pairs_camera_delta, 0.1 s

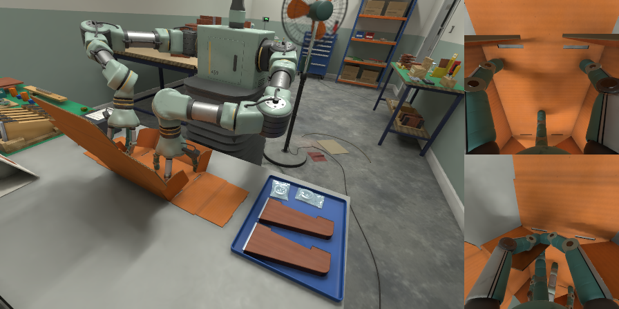R -366 -7 751, -10 96 27, 83 -7 55, 0, tips 0 -9 145, 6 1 145, -9 2 147. L -191 65 718, -8 83 54, 1 55 -84, 133, tips 0 74 147, 65 -37 146, -64 -37 147. Base. Camera 476, 8 -83 -55

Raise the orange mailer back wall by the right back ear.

R: position x=-1 y=+21 z=+20 rotation rx=+0.7 ry=+0.2 rz=-0.1 thumb thumb_x=+0 thumb_y=+10 thumb_z=-5 index index_x=-14 index_y=-5 index_z=-9 middle middle_x=+20 middle_y=-9 middle_z=-12 | L: position x=+2 y=+11 z=+9 rotation rx=+0.2 ry=+0.2 rz=-0.3 grip=-1 thumb thumb_x=+0 thumb_y=+0 thumb_z=+0 index index_x=-2 index_y=-1 index_z=+1 middle middle_x=+1 middle_y=+0 middle_z=+1
